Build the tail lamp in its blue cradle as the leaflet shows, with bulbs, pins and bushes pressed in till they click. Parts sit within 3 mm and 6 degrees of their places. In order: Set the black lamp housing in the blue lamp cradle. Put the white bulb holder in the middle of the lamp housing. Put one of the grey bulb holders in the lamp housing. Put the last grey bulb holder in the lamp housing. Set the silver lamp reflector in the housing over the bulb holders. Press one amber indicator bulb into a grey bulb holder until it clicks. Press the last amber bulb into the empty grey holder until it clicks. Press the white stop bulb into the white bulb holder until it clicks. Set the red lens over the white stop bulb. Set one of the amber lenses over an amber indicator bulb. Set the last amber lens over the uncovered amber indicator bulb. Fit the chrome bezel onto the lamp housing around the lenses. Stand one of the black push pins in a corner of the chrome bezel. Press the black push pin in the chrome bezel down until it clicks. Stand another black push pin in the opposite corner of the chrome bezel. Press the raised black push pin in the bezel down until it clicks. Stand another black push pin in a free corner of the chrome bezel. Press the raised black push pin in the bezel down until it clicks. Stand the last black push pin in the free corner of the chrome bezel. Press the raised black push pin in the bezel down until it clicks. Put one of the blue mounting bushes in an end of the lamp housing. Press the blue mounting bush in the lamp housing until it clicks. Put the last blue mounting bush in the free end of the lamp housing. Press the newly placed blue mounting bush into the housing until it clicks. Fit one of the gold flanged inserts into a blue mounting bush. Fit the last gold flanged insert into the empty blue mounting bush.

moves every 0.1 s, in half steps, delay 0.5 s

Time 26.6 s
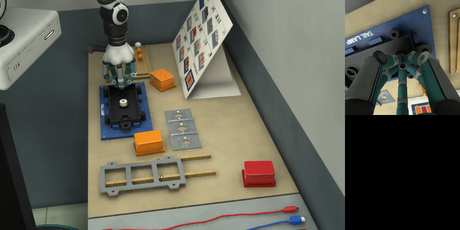C534 R451711607500600500591500541014t500485646i515495646m509513646r492512645l486495646e427552583

hold
R498506500
R498512500
R498514498
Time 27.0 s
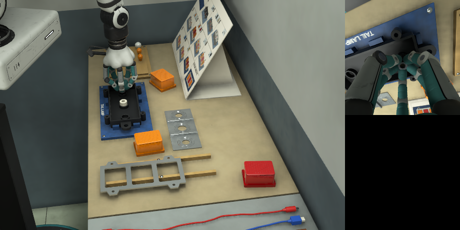C534 R451713606500600500591500541014t500485646i515495646m509513646r492512645l486495646e428553584

R498514498
hold
hold
hold
hold
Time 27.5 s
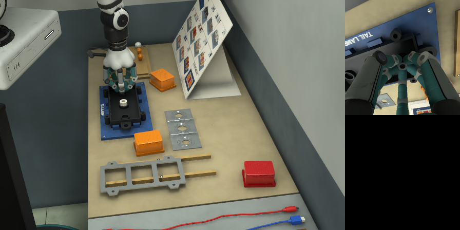C534 R451715607500600500591500541014t500485646i515495645m509513646r492512646l486495646e428555585

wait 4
Rt500503498i494501497m497495497r503496497l505502497
Rt500501500i499500500m500499500r500499500l501500500
Rt500499500i501500500m500501500r500501500l499500500
Rm500501500r500501500
Rt500499499i501500499m500501499r500501499l499500499
Rt500499500m501501500r499501500
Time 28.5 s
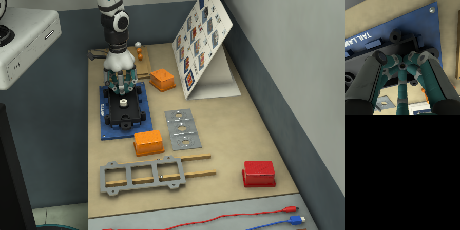C534 R451716607500600500591500541014t500484646i515495646m509513646r492512646l486495646e429556585

Rt500496500i504499500m502503500r498503500l496499500
Rt500497500i503499500l497499500
Rr498503500l496499500
Rt500498501i502499501r498502501l497499501
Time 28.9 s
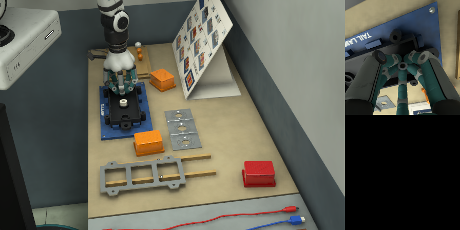C534 R451716607500600500591500541018t500483646i517495646m510514646r491513646l484495646e429556585

Rm501501501
Rr498501501
Rt500499500r499501500
hold
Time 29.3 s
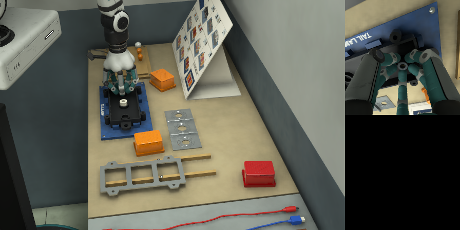C534 R451716607500600500591500541024t500480646i519494646m512517646r489516646l481494646e429556585

hold
R498480500t500499500i502499500m501501500r499501500l499499500
R498462504
R499454520502498500500
R500458540l499500500
R504468568500496500500
R505478590498494500500
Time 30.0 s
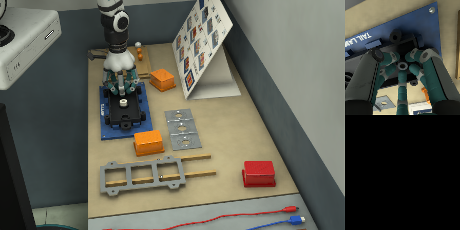C534 R451716607500600500591500541028t500478646i521494646m513518647r487518646l479493647e429556585

R506486599500494502500
R506492599500494500500
R507502593
R504510580502496500500
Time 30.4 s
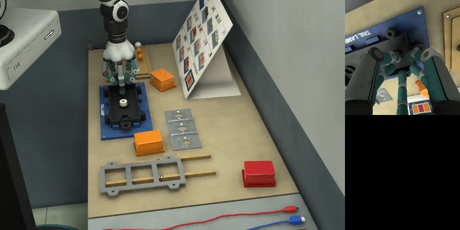C534 R451708611500600501591500541030t500477646i523493646m514519647r486519647l478492647e425550584

R503520552
R501526526
R500518508
hold
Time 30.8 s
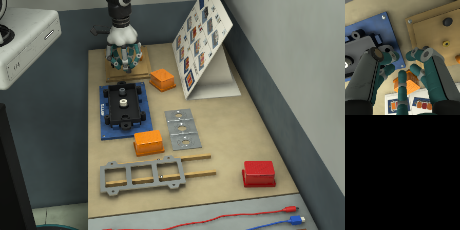C534 R453705635500600499589500546030t500477646i523493646m514519647r486519647l478493647e420556593

hold
R498498498
R498500498
R500512498
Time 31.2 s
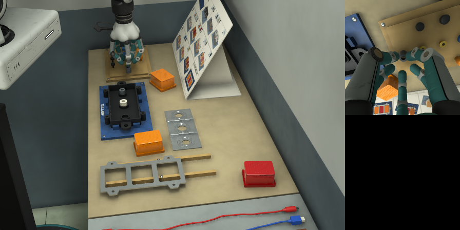C534 R454709645500600500588500547030t500477646i523493646m514519647r486519647l478493647e421562597

R500522498
R500524498
R498520498
R498512498
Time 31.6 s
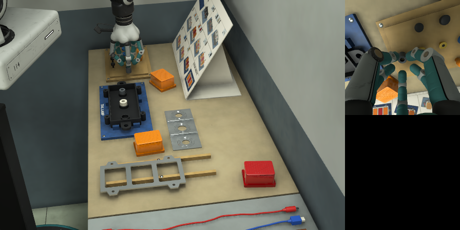C534 R454710645500600500588500547030t500477646i523493646m514519647r486519647l478493647e421562598

hold
hold
hold
Rt500503500i497501500m498497500r502497500l503501500
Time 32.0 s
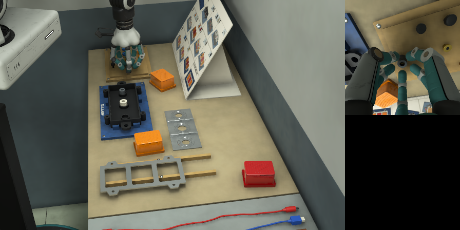C534 R454715645500600500588500547030t500477646i523493646m514519647r486519647l478493647e422565599

Rt500505500i496501500m497495500r503496500l505502500
Ri496501500m497495500r503496500
Rt500505500i495501500m496495500r503496500l505502500
Rt500504500i495502500r503497500l504501500
Rt500501499i499501499m498498498r501499499l502500499
Rt500503498i495502497m496494496r504495497l506502497
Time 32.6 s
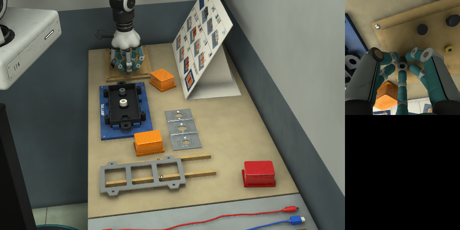C534 R454716645500600500588500547025t500479647i521493647m512517647r488517647l480493647e422567600

Rt500506496i491503495m493491494r506491494l510503494
Rt500508496i490503494m493490493r507491494l511504493
Rm493491494l511504494
R498490496
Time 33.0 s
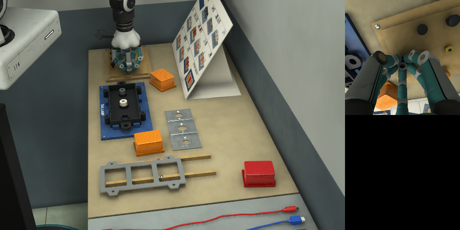C534 R454716645500600500588500547017t500484647i516495647m510513648r490514647l484495647e422567600

R499478490
R500470470500504500500i491502496
R499468440500510500500
R501474412500518500500
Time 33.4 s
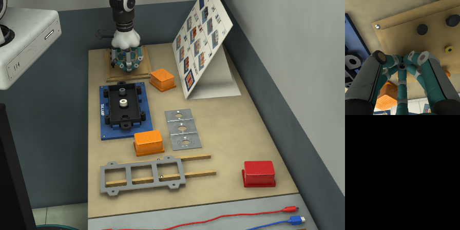C534 R454716645500600500588500547014t500484645i515495645m509511646r491512645l485495646e422567600

R502482396500524500500
R502490388498528500500
R500492386498530500500
R500494386500532500500
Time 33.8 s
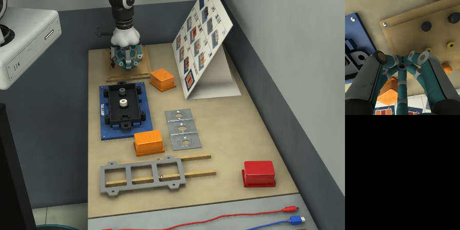C534 R454711641500600500589500545014t500485646i515495645m509511646r491512645l485495646e422563597

R500496386500534500500m493492494l511502494
R500498386498534500500
R500500386498532500500
R500504390498528500500
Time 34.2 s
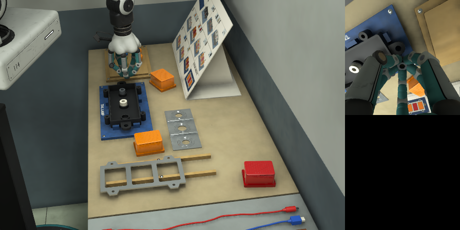C534 R455708618500600500596500528014t500485646i515495645m509511646r491512645l485495646e425554587

R500510394500524500500
R499516412500516500500i490502494m493493495r505493495
R499524442498508500500
R500522472498504498500
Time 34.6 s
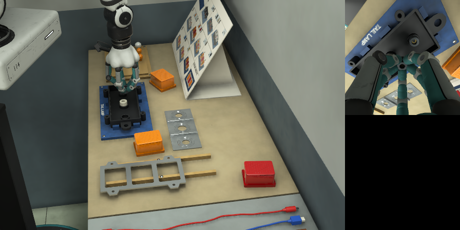C534 R456708590500600500600500500014t500484646i515495645m509511646r491512645l485495646e431548573

R497512490
hold
hold
Ri490501495l511503494
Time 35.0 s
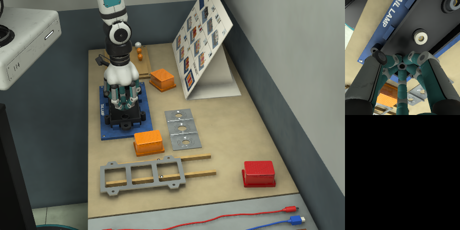C534 R456711573500600501599501487014t500484646i515495645m509512646r491512645l485495646e436548564

R498502500
R498508500
R498514500
R500514500
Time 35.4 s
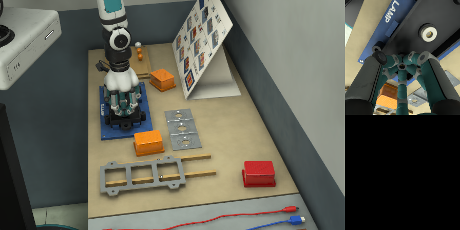C534 R456713571500600500599500486014t500485646i515495645m509512646r491512645l485495646e439550563

R498512500
hold
hold
Rt500505497i492501496m495494497r505495497l508502496
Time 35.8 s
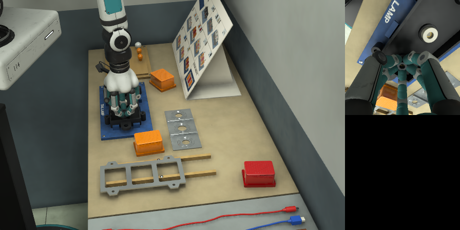C534 R456715571500600500599500486014t500485645i515495645m509512646r491512645l485495646e440551563

Rt500502499i497500499m498498499r502498499l503501499
Rt500499500i501500500m500501500r499500500l499500500
Rm501501500
Rt500499500r500501500
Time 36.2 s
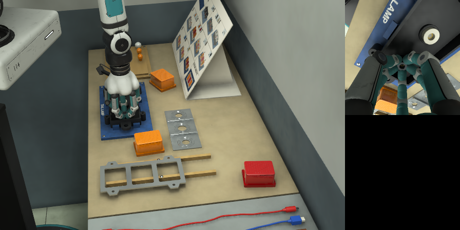C534 R456716571501600500599499487014t500485646i515495645m509512646r491512645l485495646e441553564

Rt500499500i501499500m500500499r499501500l499499501
Rt500497500i503499500m501502500r498503500l496499501
Ri503498500m502503500r497504500l495498501
Ri502499500r498503500l494498501
R498498498t500498500m502503500l497499500
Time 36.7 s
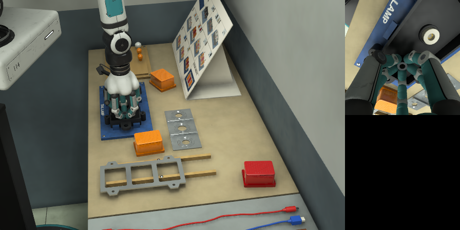C534 R456716571500600500599500487017t500483646i516495646m510513646r490512646l484495646e441553564

Ri501500500r499502501
hold
hold
R498480498t500497500i503499500m502502500r499502500l498499500
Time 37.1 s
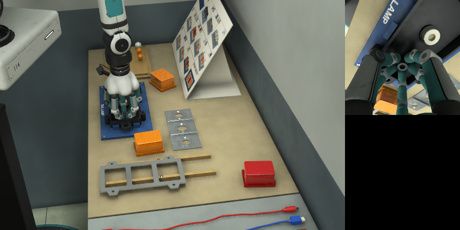C534 R456717571500600500599500487023t500480646i519493646m511516646r488516645l480493646e441553564

R500460498t500494501i506498501m504505501r497505501l493498501
R514456495500498500500t500491501i509497501m505508501r495508501l491497501
R533462490500496502500t500489500i511497500m506509500r493509500l489497500
R551476487500494502500t500489500i512496500m507509500r493510500l489497500
R561488485500492500500t500489500i512496500m507510500r493510500l489497500
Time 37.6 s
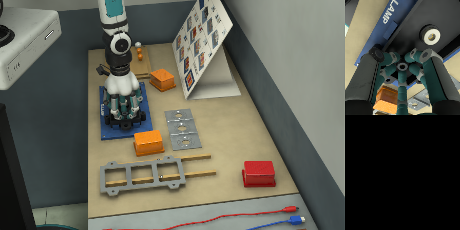C534 R456717571500600500599500486027t500479646i520493646m513517646r487517646l480493646e441553564

R561498485500490500500t500489500i512496500m507510500r493510500l489496500
R561500485500488500500t500489500i511496500m507510500r493510500l489496500
R561502483500488498500t500489500i511496500m507510500r493510500l489496500
R561502483500488498500t500490500i510497500m507509500r494509500l490497500
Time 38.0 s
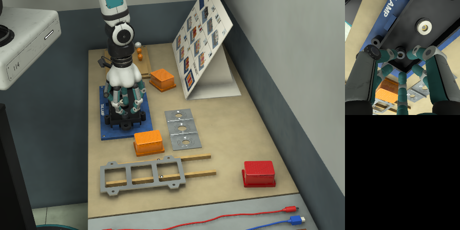C534 R460709570500600500599500488044t500469647i528491646m517524647r482524647l471490647e437547560

R561502485500488500500t500493500
R561504485500488500500
R561506483500488498500m501501500
R559508483500488498500
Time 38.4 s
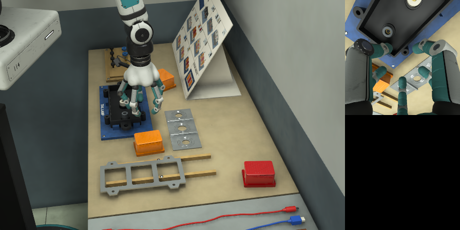C534 R475708567499600500600501496076t500454647i544486646m527537647r473537647l456486647e442550555

R559514485500490500500
R555520487500492500500
R541526490
R522528493500498498500
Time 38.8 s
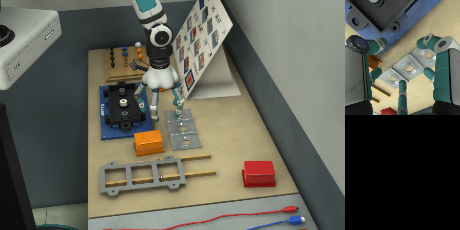C534 R487709564499600500600501504093t500446647i551483646m532544647r468544647l449484647e445554553

R508518496
hold
hold
hold
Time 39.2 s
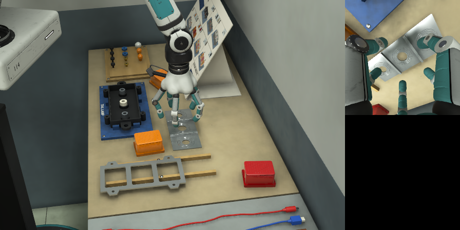C534 R500712562499600500599501512093t500445647i552483646m532544647r468544647l448483647e451561551

R498512498
R498524498
R498526498
R498520500
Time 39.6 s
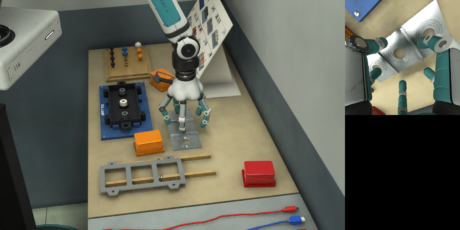C534 R504716561500600500599500513093t500445647i552483646m532544647r468544647l448483647e454565550

R498510500
hold
R496504498500498498500
Ri501500501l499500501
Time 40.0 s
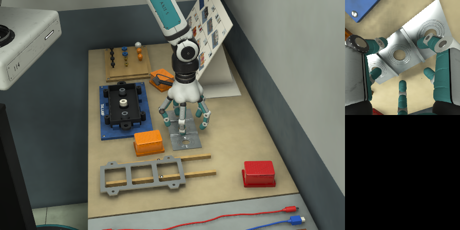C534 R504720561500600500599500513093t500445647i552483646m532544647r468544647l448483647e455569551

R496502498500500500500
Ri501499501
hold
R496504500t500502500i499500500m499499500r501498500l501501500
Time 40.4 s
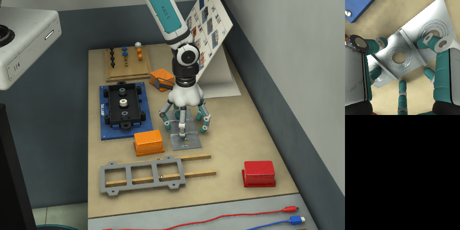C534 R504721561500600500599500513093t500445647i552483646m532544647r468544647l448483646e456569551

Rt500505500i495501500m497496500r503495500l505502500
Rt500509500i492503500m495493500r505493500l508503500
Rt500510500i489504500m494491500r506491500l511504500
Rt500511500i489504500m493491500r506491500l511504500
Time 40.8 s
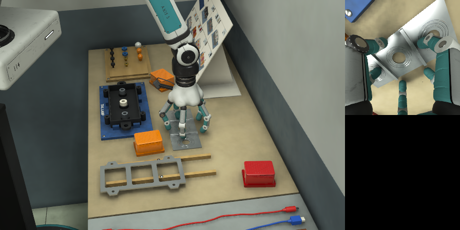C534 R504721561500600500599500513093t500445647i552483646m532544647r468544647l448483647e456569551

Rt500505500i489503500m494492500r503496500l512504500
R498504498t500505500i501499500m497496500r503496500l511505500
Rt500501499i497501499m499498499r502498499l503502499
Rt500505499i492502498m496494498r504494498l508504498
Rt500507498i486504497m493490496r506491497l512505497
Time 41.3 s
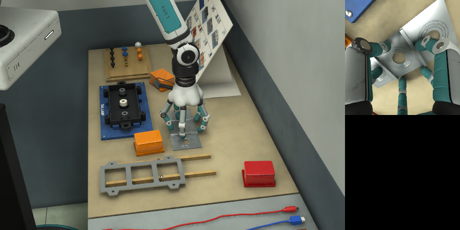C534 R504721561500600500599500513071t500457647i546486646m526536647r474535647l453484647e456569551

Rr506492497l512505497
hold
Rl512504497
hold
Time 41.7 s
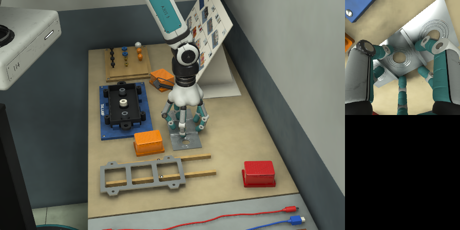C534 R504721561500600499599500513064t500461646i546485646m524534647r477532646l456484647e456569551

hold
hold
hold
hold
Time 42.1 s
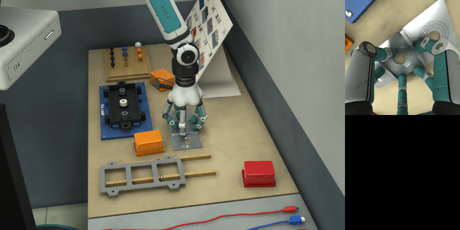C534 R504721561500600500599500513045t500467645i545487646m517524643r483524643l456486646e456569551

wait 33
R498496498
R498488498
R498478500
R496472500
R496478500
hold
R500498498
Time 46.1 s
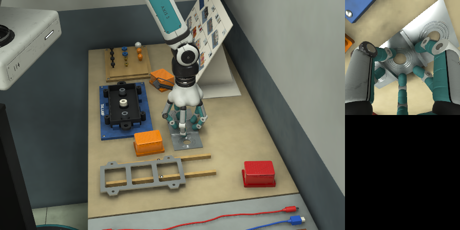C534 R504721561500600500599500513045t500467645i545488646m517524643r483523643l456488646e456569551

hold
hold
hold
R494484502
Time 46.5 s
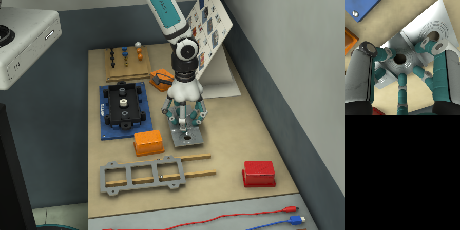C534 R504717561500600500599500513045t500467645i544488646m517524643r483523643l455488646e454566551

R488470505
R473462515
R455464521
R444470529
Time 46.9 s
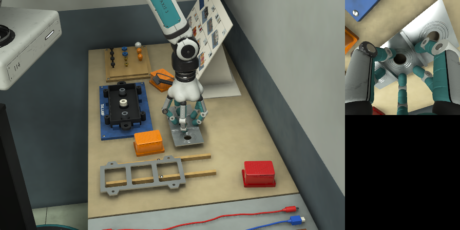C534 R504717561500600500599500513045t500467645i544488646m517524643r483523643l455488646e454566550

R438478535
R436484536500502502500
R436488536
R434490536
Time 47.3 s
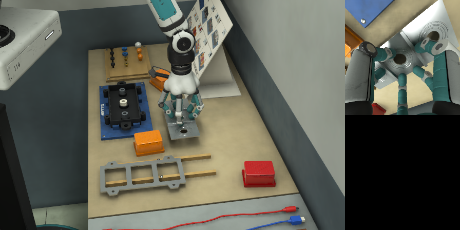C534 R499710564500600500599500513045t500467645i544488646m517524643r483523643l455488646e449559552

R434492536
R434492536
R434494538502502502500
R434496538
